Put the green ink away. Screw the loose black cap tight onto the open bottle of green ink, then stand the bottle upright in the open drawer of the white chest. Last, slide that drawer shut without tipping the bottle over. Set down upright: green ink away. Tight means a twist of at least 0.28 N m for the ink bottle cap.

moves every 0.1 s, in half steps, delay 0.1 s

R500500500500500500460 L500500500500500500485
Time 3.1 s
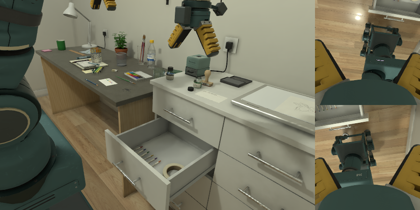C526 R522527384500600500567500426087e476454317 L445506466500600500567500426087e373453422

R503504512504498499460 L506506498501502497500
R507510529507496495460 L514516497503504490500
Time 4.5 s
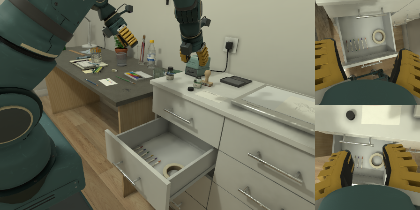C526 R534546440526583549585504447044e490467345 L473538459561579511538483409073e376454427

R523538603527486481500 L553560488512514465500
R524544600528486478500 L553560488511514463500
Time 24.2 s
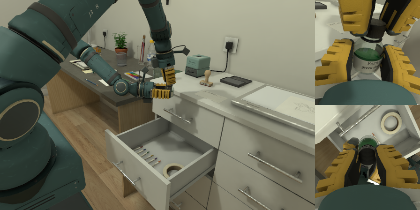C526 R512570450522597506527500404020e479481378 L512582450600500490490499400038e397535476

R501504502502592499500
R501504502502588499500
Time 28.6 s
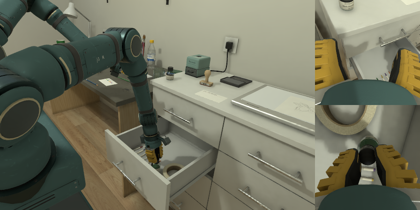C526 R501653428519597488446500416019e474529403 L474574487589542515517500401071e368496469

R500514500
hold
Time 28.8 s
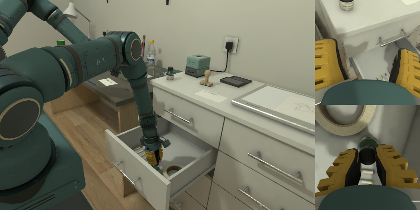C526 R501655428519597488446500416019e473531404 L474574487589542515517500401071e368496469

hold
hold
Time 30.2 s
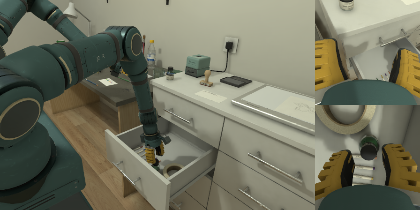C526 R501651428519598488446500416042e474525403 L474574487589542515517500401071e368496469

R481400484501508502500e492402475
R469402476501514504500e486400471
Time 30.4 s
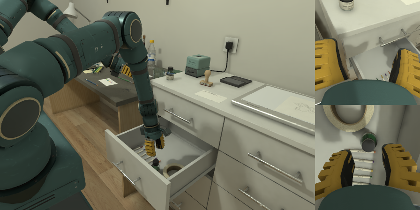C526 R501639427519598488445500417042e474515401 L474574487589542515517500401071e368496469

R458410465502518506460
R442430452504518505460
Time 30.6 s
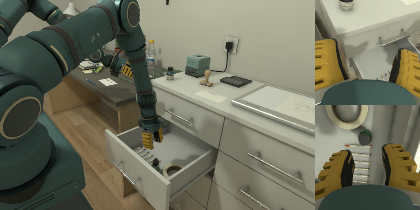C526 R498628425517598488441500419042e472505398 L474574487589542515517500401071e368496469

R432454443503516503460
R421476436501514504464
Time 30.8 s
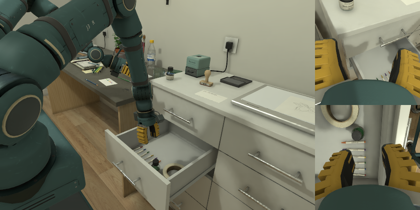C526 R492620420515598489436501423036e469495395 L474574487589542515517500401071e368496469

R417490431501512504500
R417502430501512504500
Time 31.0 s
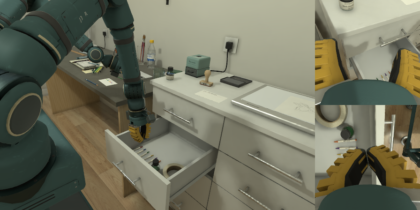C526 R484617414513599489432501426000e464490394 L474574487589542515517500401071e368496469

R420514433501512504500
R430540442501510504500
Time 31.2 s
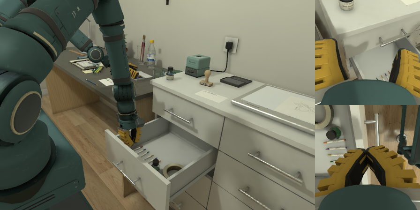C526 R478617408512599490430501428000e458487394 L474574486589542515517500401071e368496469

R445566453501506502500
R465588471
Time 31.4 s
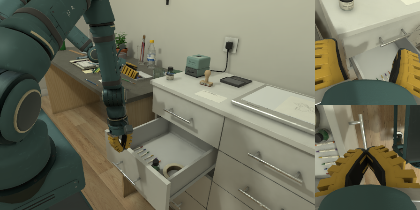C526 R468620400510599490427500432000e453489396 L474574486589542515517500401071e368496469

R483600485
R493610492
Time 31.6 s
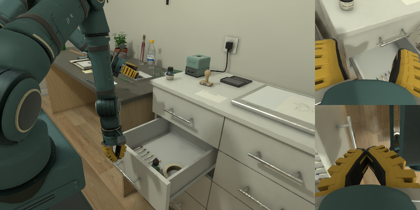C526 R465627397510599490426500433000e449497402 L474574487589542515517500401071e368496469

R496606495
R494604496
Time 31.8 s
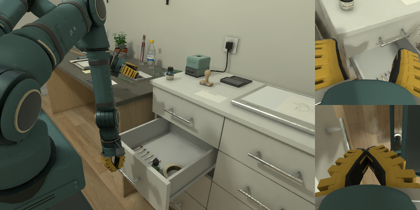C526 R463640396510599490426500433000e448508406 L474574487589542515517500401071e368496469

R495594498e488596520
R497574497
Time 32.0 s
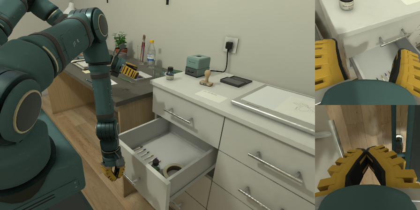C526 R463649395510599489426500433000e448519409 L474574487589542515517500401071e368496469

R497548499
R497524499
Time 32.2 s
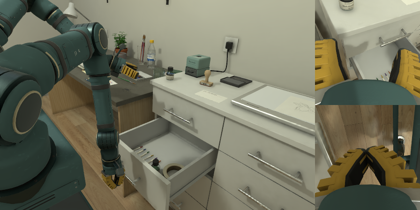C526 R462660395509599489426500433000e447528411 L474574487589542515517500401071e368496469

hold
R500500500
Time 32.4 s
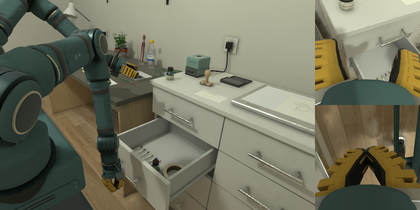C526 R462662395509599490426500433000e447531411 L474574487589542515517500401071e368496469

hold
R503500501
R511500511
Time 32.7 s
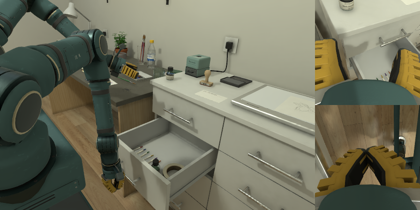C526 R462663395510599490426500433000e446531411 L474574487589542515517500401071e368496469

R521500520
R529500525502500499500
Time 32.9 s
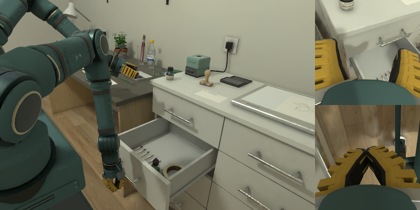C526 R463663396510599490426500433000e447531411 L474574487589542515517500401071e368496469

R533500530503500497500
R540502536505502496500
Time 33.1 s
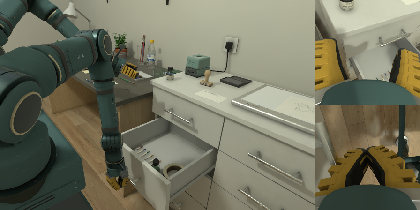C526 R466663398510599490426500432000e450531410 L474574486589542515517500401071e368496469

R555502552506502493500
R570502563508502493500
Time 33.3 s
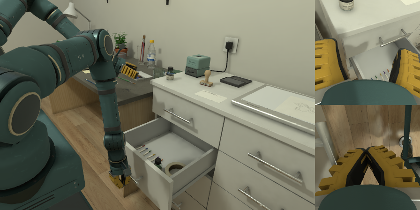C526 R468663400511599491426502432000e451531410 L473574486589542515517500401071e368496469

R577502571509502490500
R584502577509502490500
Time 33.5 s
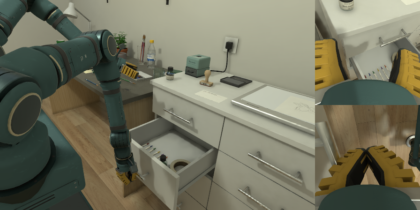C526 R474663406514599493426506433000e454532410 L474574486589542515517500401071e368496469

R584502577509500490500
R584502577511500489500
